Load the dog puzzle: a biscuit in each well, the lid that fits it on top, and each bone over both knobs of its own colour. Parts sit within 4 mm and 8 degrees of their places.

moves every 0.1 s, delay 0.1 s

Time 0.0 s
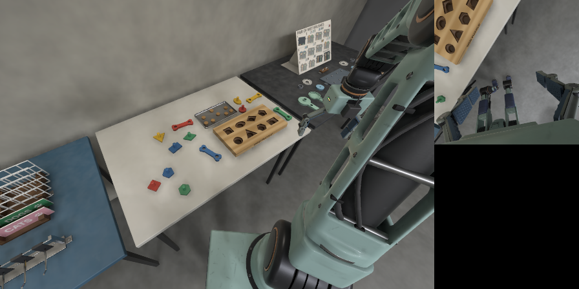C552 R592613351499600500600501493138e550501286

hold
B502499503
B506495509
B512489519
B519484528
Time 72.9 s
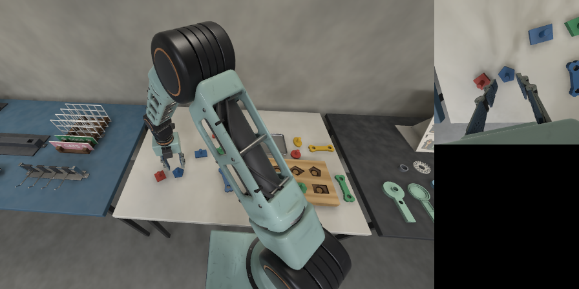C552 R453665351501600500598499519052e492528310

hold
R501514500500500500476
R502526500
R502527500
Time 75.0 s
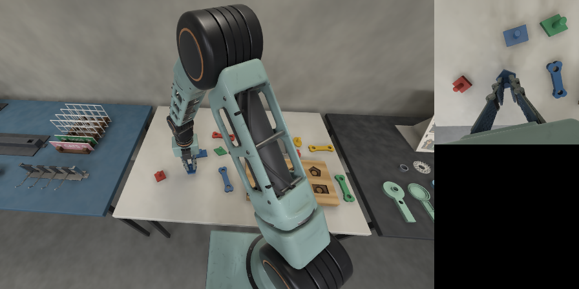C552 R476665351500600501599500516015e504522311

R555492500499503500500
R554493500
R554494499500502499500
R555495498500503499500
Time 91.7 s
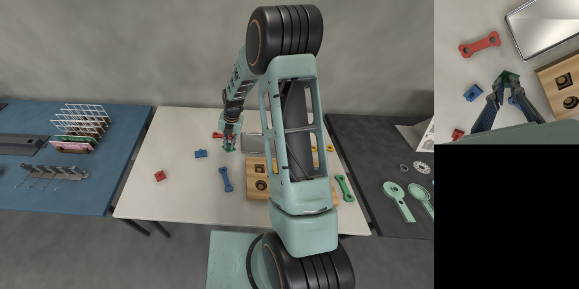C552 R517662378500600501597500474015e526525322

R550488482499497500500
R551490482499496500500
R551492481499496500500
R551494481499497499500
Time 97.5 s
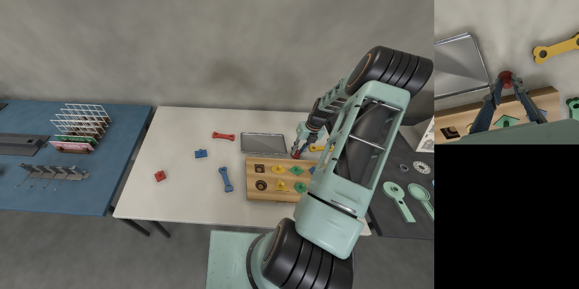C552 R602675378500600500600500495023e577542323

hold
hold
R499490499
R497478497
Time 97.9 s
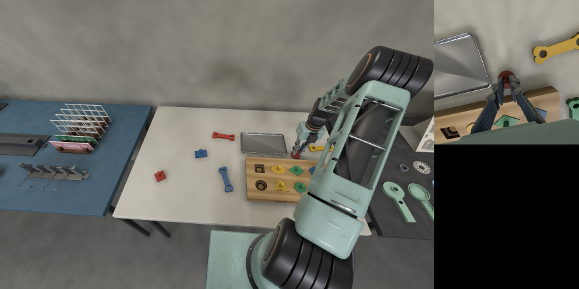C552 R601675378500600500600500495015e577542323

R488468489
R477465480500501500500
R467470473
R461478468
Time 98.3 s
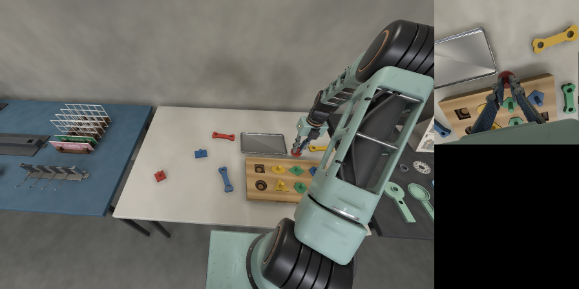C552 R592660370500600501600500494015e570526314

R460487466
R459491464
R458495463
R457498463
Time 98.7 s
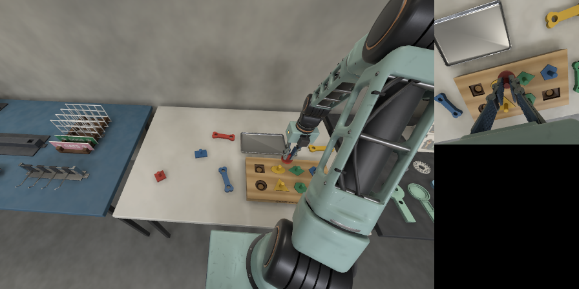C552 R577656357501600501600499494015e562517308

R458502464
R458505464499501501500
R460509466
R462514467
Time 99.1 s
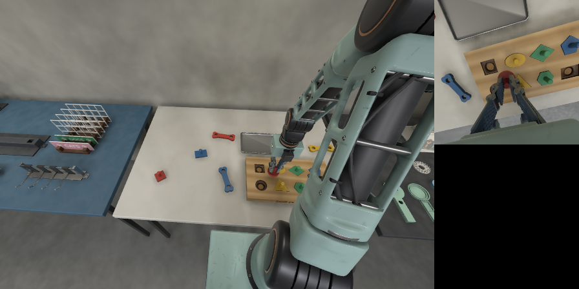C552 R557658340500600500600500493015e550509302

R472517475
R483517485
R493511494
hold
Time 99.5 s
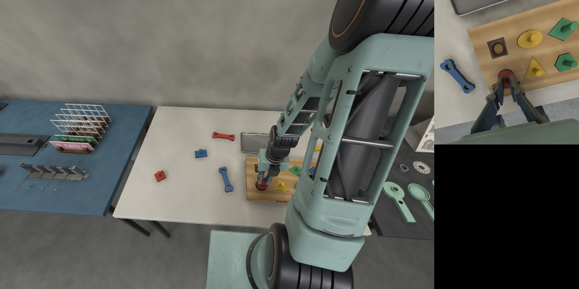C552 R548665332500600500600500494015e546510305

hold
hold
R501504501
R501509500500501500500
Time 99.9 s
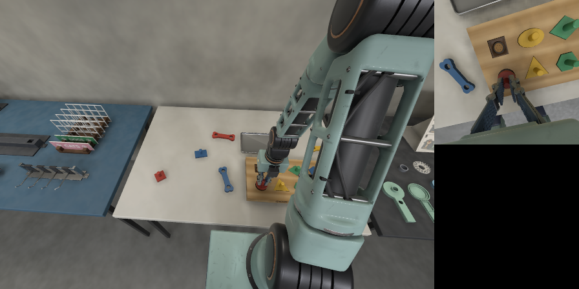C552 R548665332500600500600500493015e546512307

R501512500
R500511500
R500507500
hold
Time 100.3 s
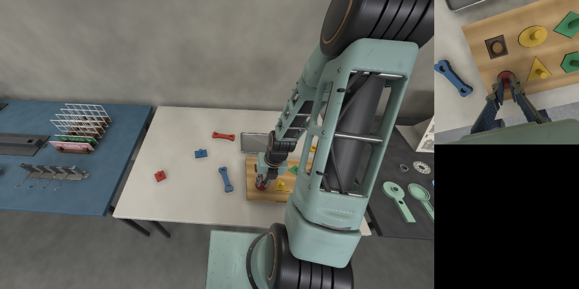C552 R548670332500600500600500493015e546514310

hold
hold
R500500500500500500513
hold
hold
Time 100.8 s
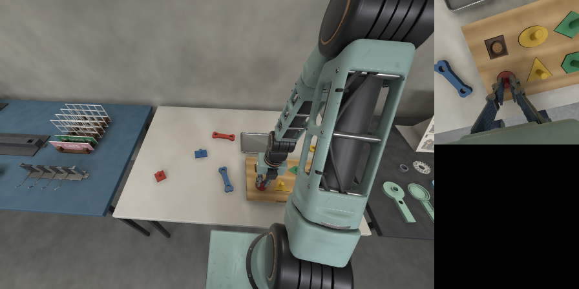C552 R548670332500600500600500493018e546515311

hold
hold
hold
R500488500
R500474500
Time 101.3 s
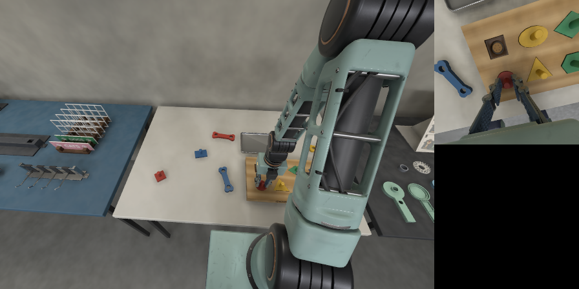C552 R548669332500600500600500493028e546515311

R500461500
R496455500500499500524
R479462503500496500500
R460476505500493500500
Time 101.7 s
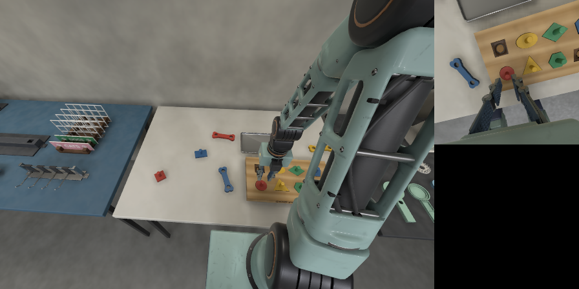C552 R545651333500600500600500495035e542503293

R449489507499492500500
R446495507499492500500
R446499507500492501500
R446500507500492501500
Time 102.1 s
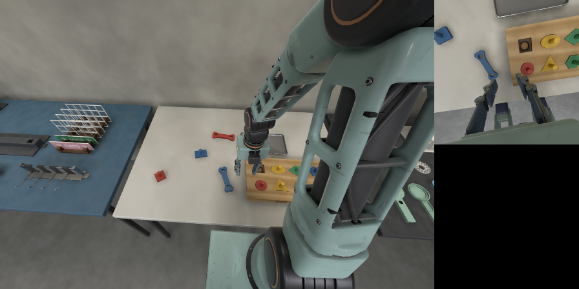C552 R523648336501600500600499507052e533503292

R446502506500492501500
R447503507500492501500
R448504507500492501500
R446504507500492501500
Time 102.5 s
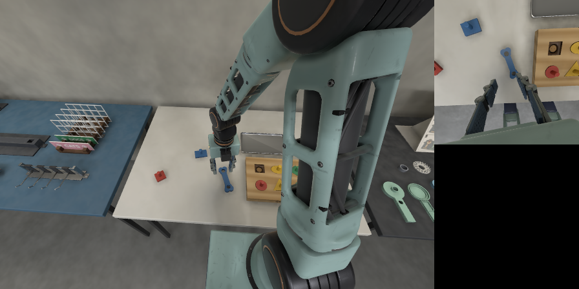C552 R502648338500600499598500517052e526505295

R447505506500492500500
R447506506501492500500
R448507507501493501500
R447508507500493501500
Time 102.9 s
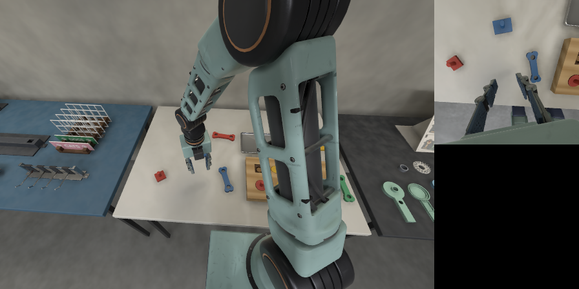C552 R480651341501600500596499529052e515510300

R447509507500492501500
R448509506500492501500e476521514
R449510506500492501500e476523513
R449512507501492501500e473525512
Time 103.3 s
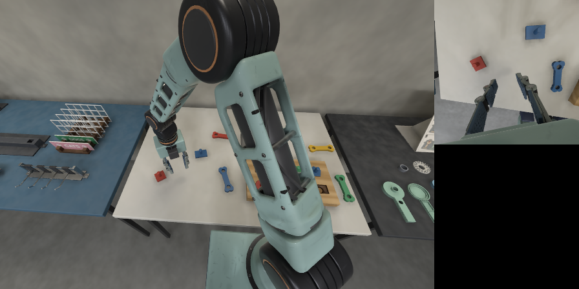C552 R457654344501600499592500540052e503518306

R449515506501492501500
R453517506501493501500
R466519504500494501500
R479517503500495501500
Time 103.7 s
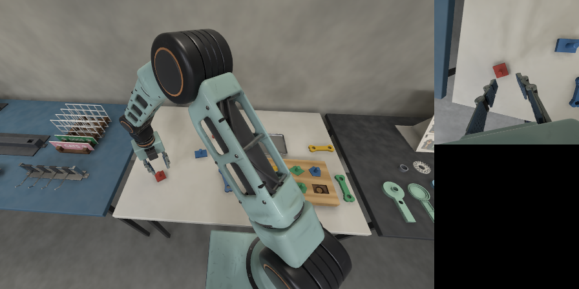C552 R435662346501600499586500550052e489533312

R491510502
hold
hold
hold
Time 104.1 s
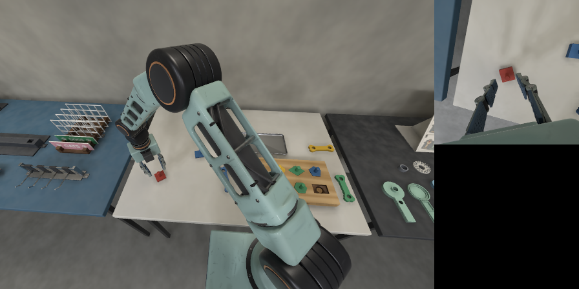C552 R432665347500600500585500552052e487535313

R501514500500500500476
R502527500
R502527500
R501518500
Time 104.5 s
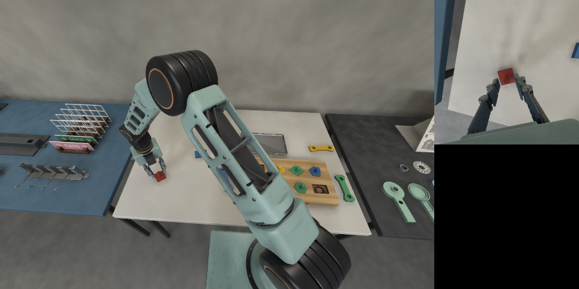C552 R433672347500600499585500552034e486539314

R500508500
R500503500
hold
R500500500501500500484
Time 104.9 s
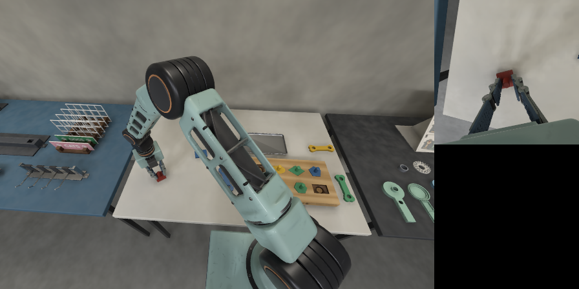C552 R433675347500600499585500552028e484542316

hold
hold
hold
hold
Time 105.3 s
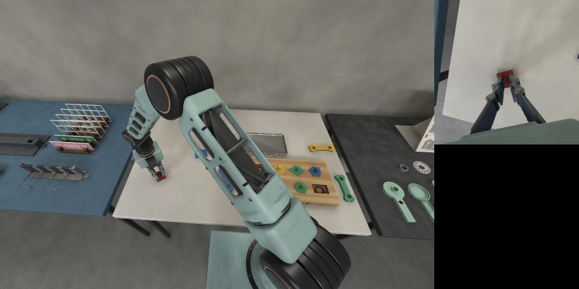C552 R433675347500600500585500552015e484541315

hold
R503491500499501500500
R508483500499502500500
R523479501500504500500
R539480502500506500500
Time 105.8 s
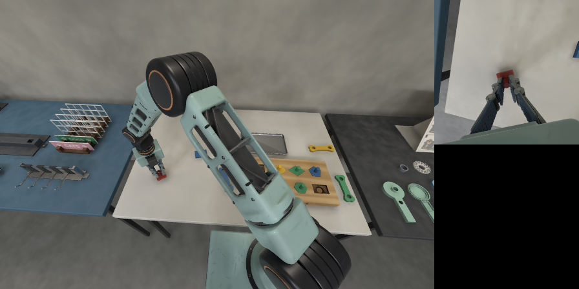C552 R435671347500600500586500551015e488536314

R549482503500508500500
R551487503499508499500
R551490502499507499500
R553491503500507499500
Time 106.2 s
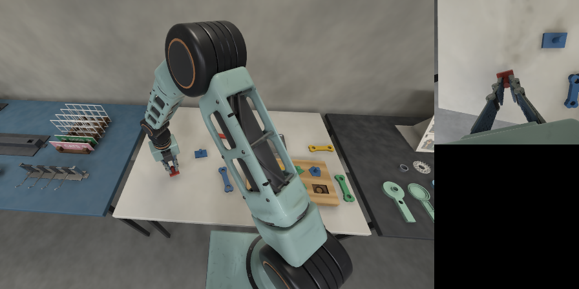C552 R453665348500600500591500542015e497527313

R553492503500508500500
R553493503499508500500
R552494503499507499500
R552495503500507499500
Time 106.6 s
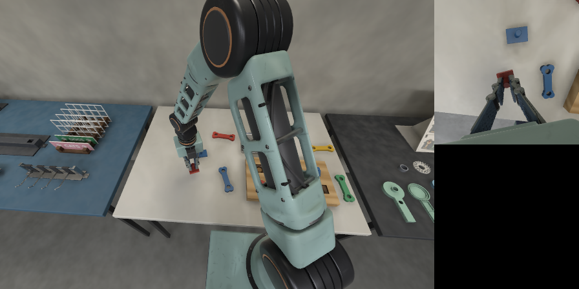C552 R476661349499600500595501531015e510519312

R553496502500508499500
R553496503500508500500
R552497503500508499500
R552498503500507499500
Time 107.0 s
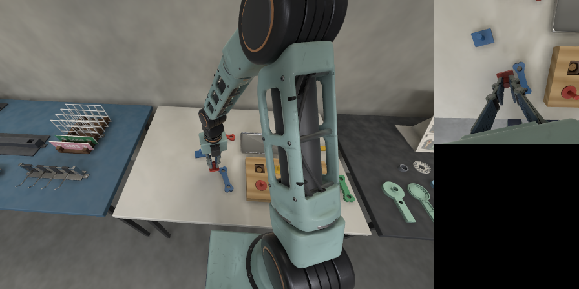C552 R499659350499600500598501520015e522515310

R552499502500507499500
R552500503500508500500
R553501503499508500500
R553503503500507500500
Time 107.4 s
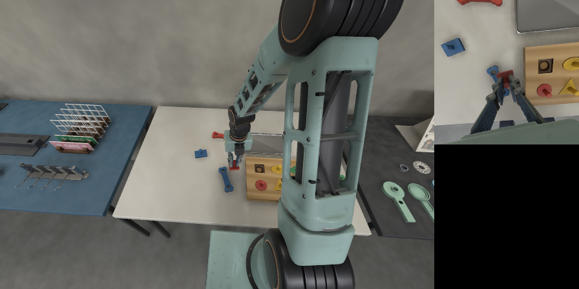C552 R522659351500600500600500509015e534513309

R551506503500507499500
R549509502500507499500
R536512502500506499500
R521513501500504499500
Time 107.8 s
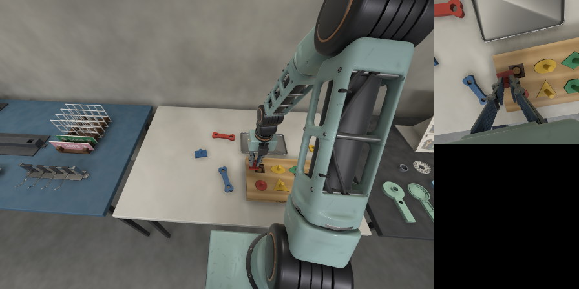C552 R546662353499600500600501497015e548515311

R509508501
R503502501
hold
hold
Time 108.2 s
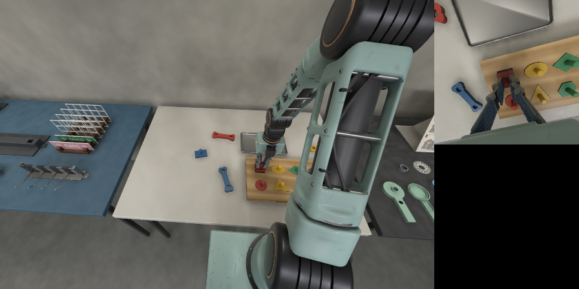C552 R550665353500600500600500495015e549517313

hold
hold
R500504500500501500500
R500509500
R500512501
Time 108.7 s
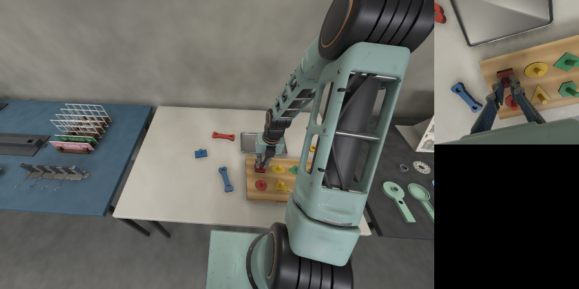C552 R550667353500600500600500494015e549518314

R500511501
R500507500
hold
hold
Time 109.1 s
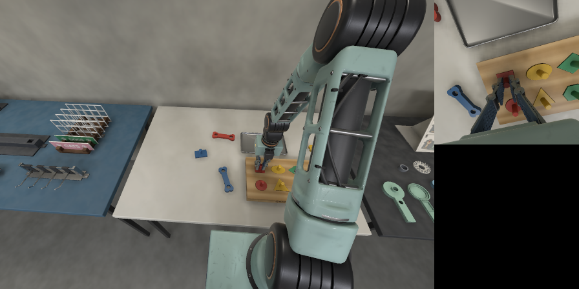C552 R550670353500600500600500494015e549520316

hold
R500500500500500500513
hold
hold
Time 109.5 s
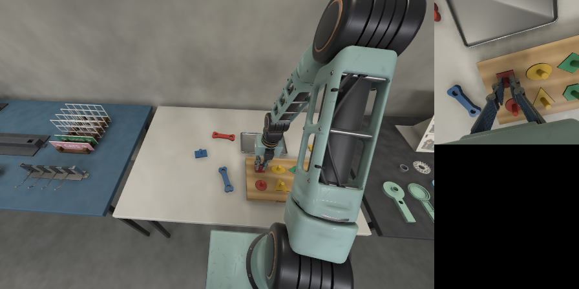C552 R550670353500600500600500494017e549520316

hold
hold
hold
R501488500
R500473500
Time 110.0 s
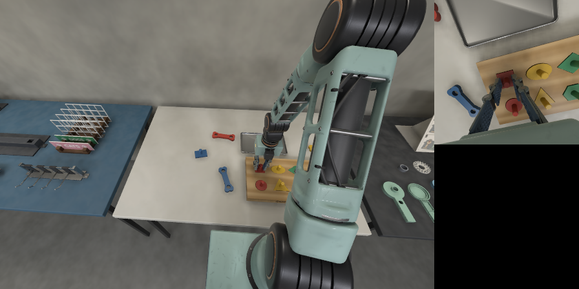C552 R550670353500600500600500494028e549520316

R495459501
R488453504500498500524
R474460510500496500500
R459473516499495501500e486493491
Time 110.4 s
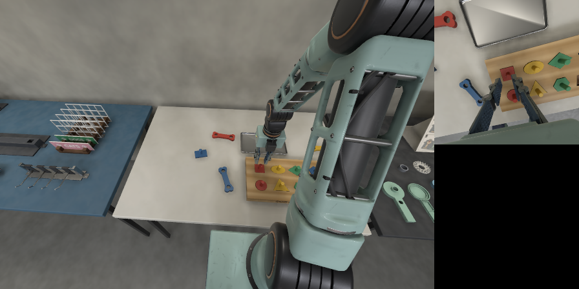C552 R546652354501600500600499496031e545509303

R449487519499495500500e484501504
R446495520500495500500e480506511
R445502519500495500500
R446506519500496501500
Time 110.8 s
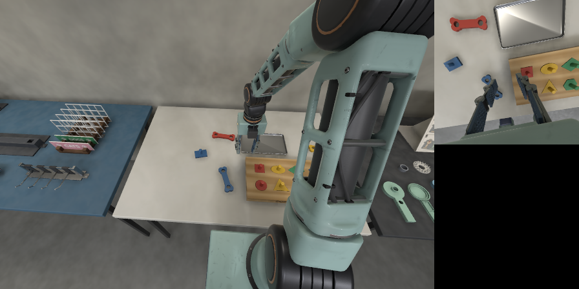C552 R528646361501600500600499503052e539510305

R447510520500496501500
R448512519501495500500
R447515519501495500500
R449517518501495501500
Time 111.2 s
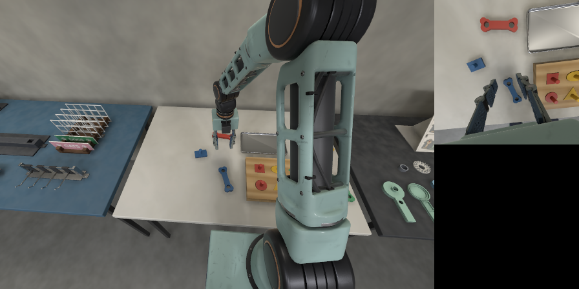C552 R502651370501600500599499510052e525519316

R451522518500495501500
R455525516500495501500
R467525512501496501500
R481522507
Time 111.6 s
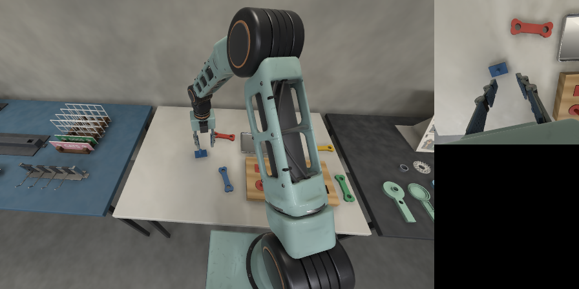C552 R482660378500600499599500517052e515531324

R492513503501499500500
R498504501
hold
hold
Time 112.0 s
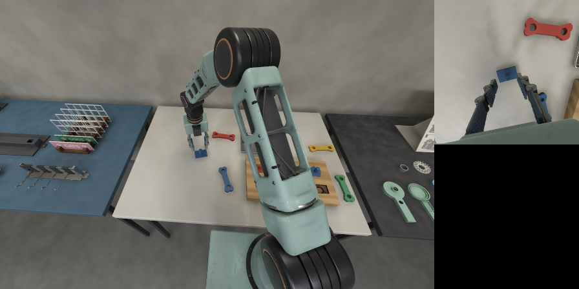C552 R478665379501600500598499518052e512534326

R502513500500500501476
R502525500
R502527500500500500500
R500518500
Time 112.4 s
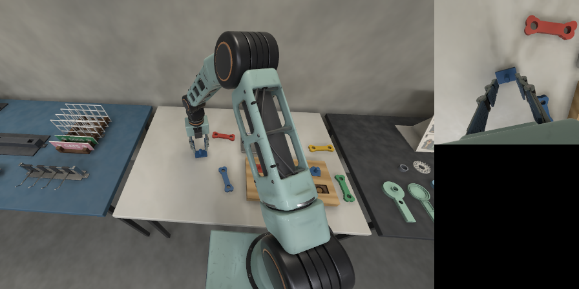C552 R479670379500600499598500518041e512537328

R500508499
R501502500
hold
R500500500500500500484
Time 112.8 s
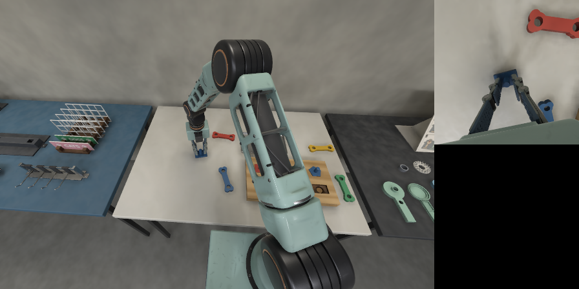C552 R479675379500600500598500518028e511540330

hold
hold
hold
hold
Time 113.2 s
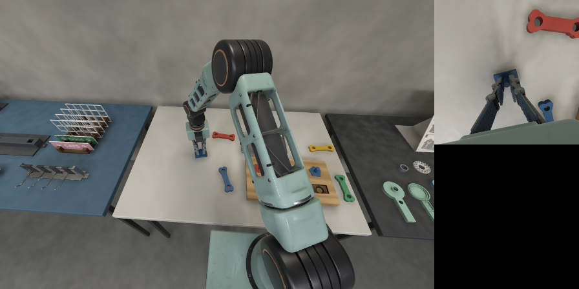C552 R479675379500600500598500518015e511540330

hold
R503491499
R509483497
R524477491500502500500
R539478485500503500500
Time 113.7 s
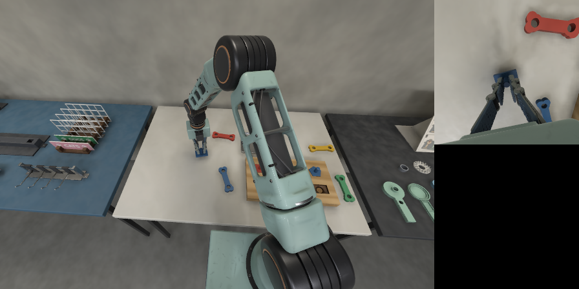C552 R482670378500600500598500518015e515534327

R547481483500503500500
R549484481
R548487481499502500500
R550487481499503500500
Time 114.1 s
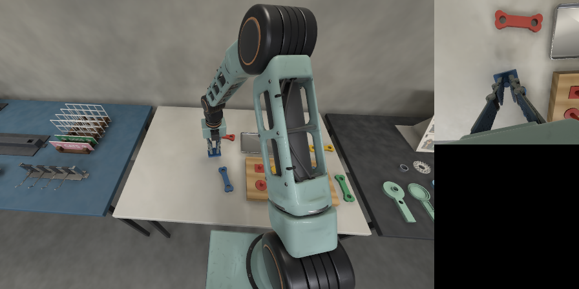C552 R499663371500600501599500515015e524525321

R551489480499503500500
R550490480500503499500
R549491481500503499500
R550491481499503500500
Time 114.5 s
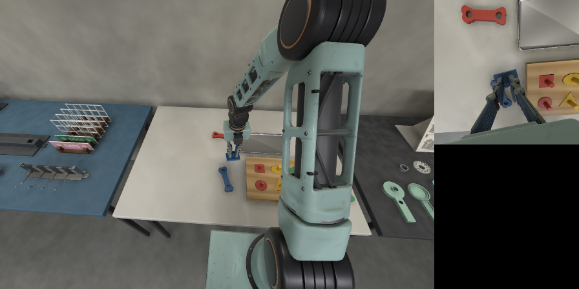C552 R523658362500600501599500510015e538515312

R552492481499503500500
R551493481
R549495481499502499500
R550495481499503499500
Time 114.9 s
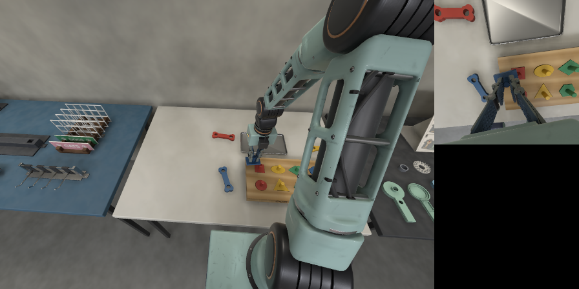C552 R545654353499600500600501507015e549511304

R551496480500503499500e526495483
R550496481500503500500e526496483
R551498480499503500500
R552499480499503499500
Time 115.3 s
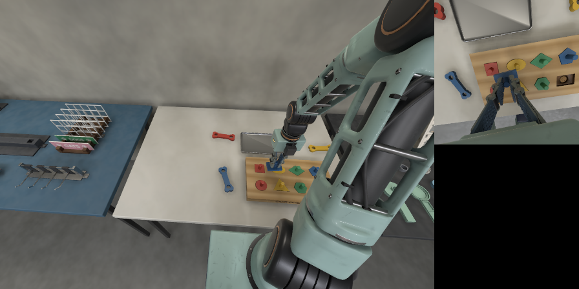C552 R568653345499600500600501502015e560509297

R550500481500503499500
R551502481
R551504481500502500500
R550507481500503500500
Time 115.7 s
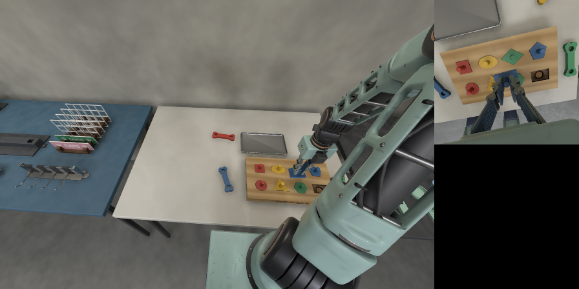C552 R587653337500600500600500499015e568510293

R549513481500503499500
R544519483500503499500
R531522488
R517521493499501499500
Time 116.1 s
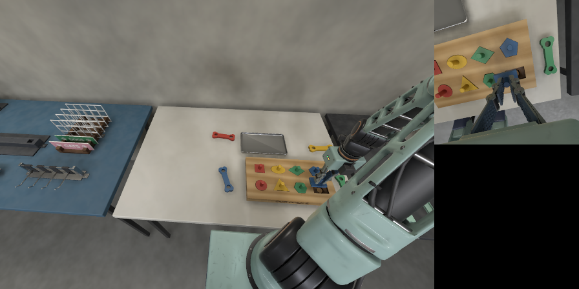C552 R608658329499600500600501495015e580515290

R506512498
R501504501
R500500500
hold
